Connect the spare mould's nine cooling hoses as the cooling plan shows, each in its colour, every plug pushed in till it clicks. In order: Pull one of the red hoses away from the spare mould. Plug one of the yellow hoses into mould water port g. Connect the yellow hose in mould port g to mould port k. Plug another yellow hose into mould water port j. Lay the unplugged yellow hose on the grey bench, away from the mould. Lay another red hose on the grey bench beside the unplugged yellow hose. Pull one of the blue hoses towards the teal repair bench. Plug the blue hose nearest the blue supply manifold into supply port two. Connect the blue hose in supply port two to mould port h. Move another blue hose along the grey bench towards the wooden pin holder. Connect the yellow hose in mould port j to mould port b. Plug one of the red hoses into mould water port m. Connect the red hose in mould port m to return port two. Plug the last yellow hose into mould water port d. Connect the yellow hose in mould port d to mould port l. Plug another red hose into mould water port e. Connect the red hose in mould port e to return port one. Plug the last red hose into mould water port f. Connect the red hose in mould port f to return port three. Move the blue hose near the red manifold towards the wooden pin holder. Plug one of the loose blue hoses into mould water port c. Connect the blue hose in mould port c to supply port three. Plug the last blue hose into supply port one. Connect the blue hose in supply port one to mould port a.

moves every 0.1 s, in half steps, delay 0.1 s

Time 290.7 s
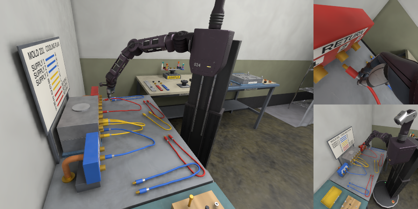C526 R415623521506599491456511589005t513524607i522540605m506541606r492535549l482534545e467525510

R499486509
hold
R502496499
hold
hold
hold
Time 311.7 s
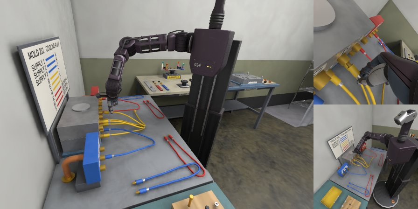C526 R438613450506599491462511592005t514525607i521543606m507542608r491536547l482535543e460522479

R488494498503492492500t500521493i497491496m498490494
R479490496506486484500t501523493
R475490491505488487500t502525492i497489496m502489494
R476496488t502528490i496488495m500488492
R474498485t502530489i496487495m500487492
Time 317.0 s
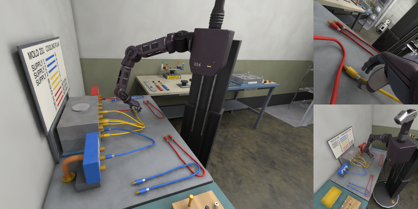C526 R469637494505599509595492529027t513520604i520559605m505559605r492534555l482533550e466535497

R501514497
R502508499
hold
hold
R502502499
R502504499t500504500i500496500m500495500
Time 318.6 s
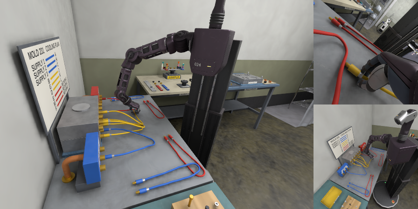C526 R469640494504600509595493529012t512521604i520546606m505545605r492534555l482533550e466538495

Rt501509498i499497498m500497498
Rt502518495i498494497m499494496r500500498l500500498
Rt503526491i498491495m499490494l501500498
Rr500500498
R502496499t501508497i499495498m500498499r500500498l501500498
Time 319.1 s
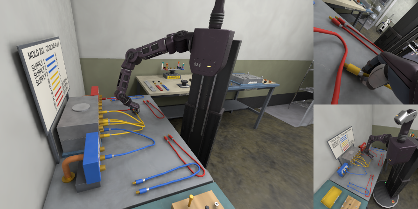C526 R469641494505599509595493530000t514535601i519541604m504537602r492534553l482533548e467538495

R503494497t500504499i498496499m500500501r500500498
R505494487t499500501i499497500m500501502r500500498l500500498
R509494475t499501500i499496499r500500498l500500498
R514488462501500502500t499503499i499495498r500500498
R518476454503500507500t500504499i499494498m500499500r500500498l500500498
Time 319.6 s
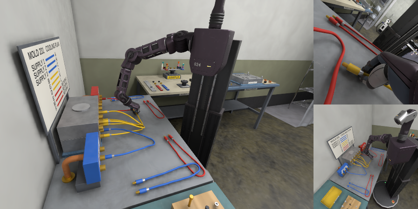C526 R470639490505599509595493529000t514534602i520542605m504537603r492534551l482533546e466538495

R517442467508500520500r500500498l500501498
R511410485512502534500r500501498e495428567
R508394494513502542500
R504392498513500547500t500507498i497494498m500498499l500501499
R488398498510490544500t500510497i497493497m500497498r500501499
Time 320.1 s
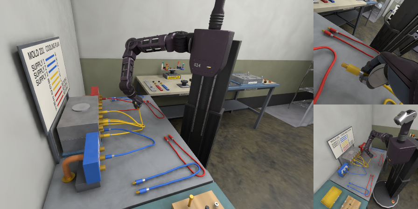C526 R472619485479596518594516529000t514533603i521542605m504537603r492535548l482534543e465524505

R471414499506476536500t500512495i497491496m500496497
R451442501502458525500t501514494i497489495m500494496l500501500
R437468500498442516500t501515493i497489495m499493496r499501499
R435484499495436509500t501516493
R436488498495436504500m500493496
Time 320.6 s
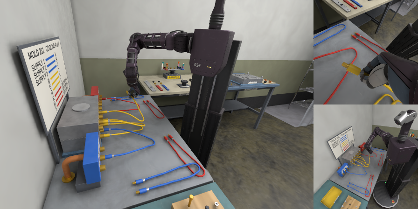C526 R459603484451587504572538558000t513535602i517541605m505536603r492536547l482535543e470516517

R441492494497434503500i499488495
R445494488499434503500
R452498483501434502500
R457498481501436502500t502517493m499492496
R465498478500436500500
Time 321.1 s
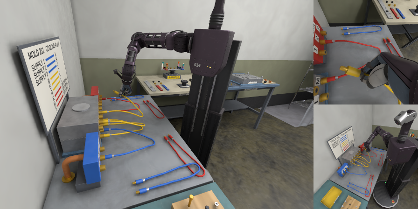C526 R445601481456586473527541587000t514535602i522539605m504536603r491536547l482535543e472515521

R471500477500436500500
R477500477498434501500
R482502477500436500500t501518492
R486520478507442495500
R486542478515446489500
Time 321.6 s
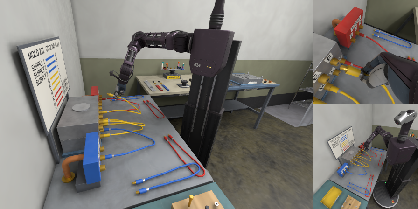C526 R438602474479586454474540588000t514535602i522540605m505537604r491536547l482535543e473514522

R489558483520462485500
R494566490524482484500e468528433
R497568493526490485500m498491495e466528419
R495568493526492485500e473536414
R492564492524494486500e481542419
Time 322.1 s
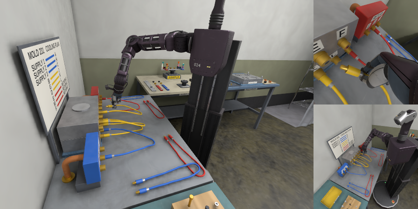C526 R436619471502595469457529586000t514535602i522540605m505536604r491536547l482535543e466520508

R492558492522494486500
R485538489514496492500
R485518489
R491504495
hold
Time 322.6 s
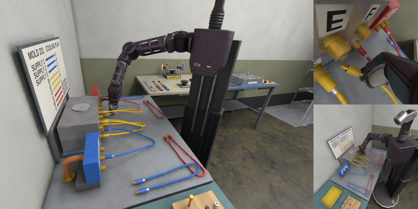C526 R433630469511598482456521587000t514535602i522540605m505536604r491536547l482535543e463529491

hold
Rt501512496i495492497m499495497
R502500499t500506499i496495498m499497499
R504502498497508499500
R504506498493516499500t500509498i497492497m500496498
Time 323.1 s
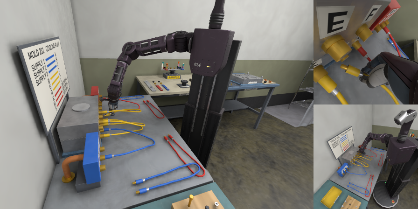C526 R433631469511598481457521588000t513533603i520541605m504536605r491536547l482535543e463529491

R506510500489524500500t501512495i497491496m500495496
R507514501487530501500t501514495i497490496m500494496
R508514503487534501500t501516493i496489495m498494496
R509514501488534503500t502518492i496488494m498493495
R507510501490528502500t502520491i496487494m499492495
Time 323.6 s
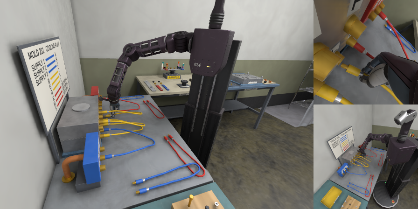C526 R434634469505595470481531593000t513534603i518541605m505535604r491536547l482535543e463531492

R507508501492520501500
R504504500496512502500t501516494i498489495m499494497
Rt500509497i498493497m499497498
Rt500507498i498494498m500498499
hold
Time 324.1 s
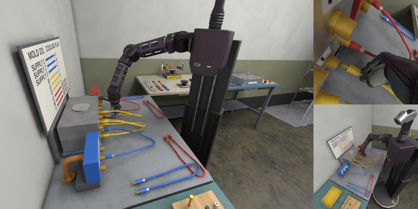C526 R434636469499594465493535594000t514534603i520540605m504535604r491536547l482535543e464533492

hold
hold
R502494499
R499490498
R499490498
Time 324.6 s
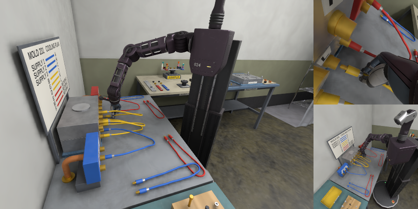C526 R434635469499594465493535594000t514533604i521541605m505536604r491536547l482535543e464532492

hold
R499496498
R495496498
R492498497
R493500494
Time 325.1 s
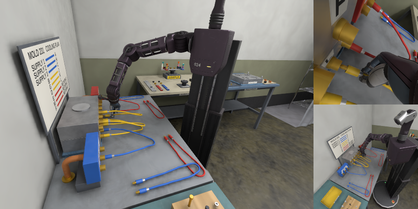C526 R433634469499594465492535594000t514533604i521541605m505536604r491536547l482535543e464532492

R497498497
R499498498t500509497i497492497m499497498
Rt500512495i497491496m499496497
Rt501514495i496490496m498495497
R499498498t501516493i496490495m498494496
Rt501518493i496489495m498493496
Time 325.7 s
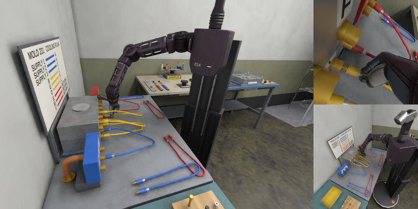C526 R432634468499594465493535594000t514534603i519541605m505535604r491536547l482535543e464532492

Rt501515494m498494497
Rt502517493m498493496
Rt502519491i499486494
R495498498499500498500
R486496493500500496500
R479494487500502496500
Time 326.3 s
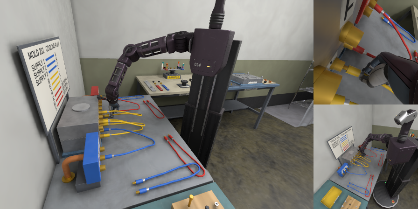C526 R432634468500594465493535593000t514535603i519540605m505534603r491536547l482535543e464532491

R476496484500502496500
R472496484
R466498482
R469500483
Rm499493496
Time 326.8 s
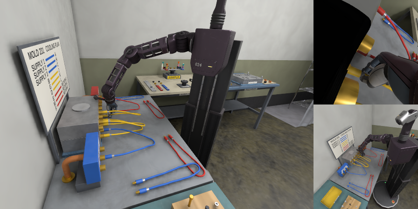C526 R429633467503594466494534594000t513535603i519541605m505534603r491536547l482535543e464535488

hold
hold
hold
R476498484
R482498488t503515493i497490495m500496497r500500501
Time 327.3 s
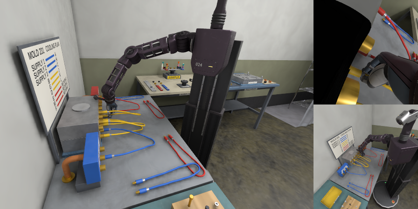C526 R429633467503594466494534594000t512535603i519541605m504534603r491536547l482535543e464535487

R490498491499500498500t501502499i500501500m501509501r501498503l500500502
R498498496t501489502i501513500m501520503r501497505l501498506
R507498501t500484502i502516500m501522503r500499504l501498506
R507496506t500480503i501515499m501522503r500500503
R508494503i501508500m500510500r500500502l500499502
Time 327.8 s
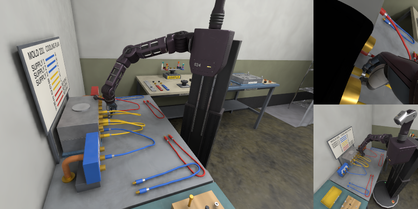C526 R429633467503594466494534594015t512526604i519554605m505553605r492534552l482533548e464534489

R506484504t500496500
R506474510503502501500t500501500r500500502l500500501
R519460529507510501500
R538452549511520500500r500500502
R562460570513532501500
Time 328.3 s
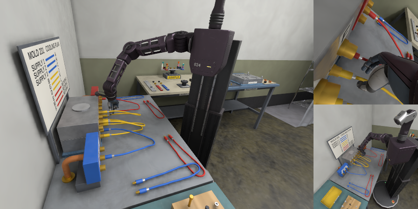C526 R432627472501595469499531595027t513520604i520559605m505559605r492534554l482533550e463529494

R580476582516542502500
R587488589517546499500
R590496590516548498500
R590500592516550496500
R588500591514550496500
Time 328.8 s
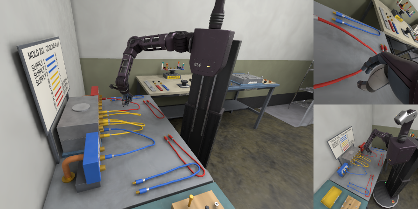C526 R452622494491598484535518592027t513520604i520559605m505559605r492534555l482533550e467522511

R589500593513550495500
R588500591512548493500
R587500589514548492500
R584502588514546492500
R577512581513542490500
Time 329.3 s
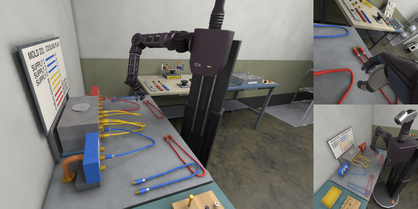C526 R475623519493600500573505568027t513520604i520559605m505559605r492534555l482533550e473517522

R564522571511538489500
R546530548508528488500
R529530529507516491500
R514518514
R505506502501502497500
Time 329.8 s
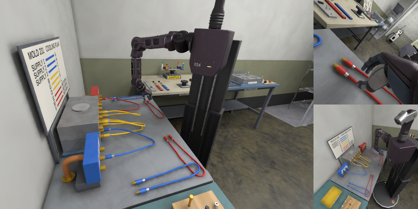C526 R489630534502600509588494547027t513520604i520559605m505559605r492534555l482533550e472521520

hold
hold
hold
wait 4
R498506505503500501500
R491514515506498504500
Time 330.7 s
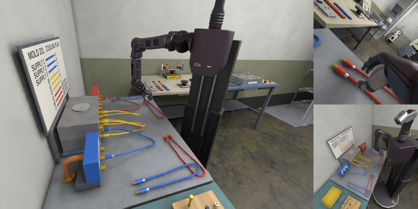C526 R489630534503600509588493547027t513520604i520559605m505559605r492534555l482533550e472522519

R487522521509498505500
R488528522510498504500
R491530515508498503500e501536487
R498528505503498503500e503532492
R502522499e504524494
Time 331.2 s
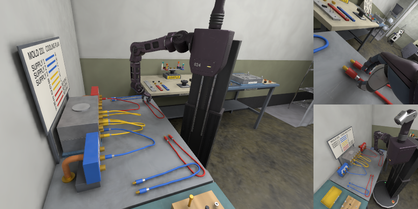C526 R486636539500599515587493548027t513520604i520559605m505559605r492534555l482533550e471529516

R501514497
R501506497
R501502497
hold
hold
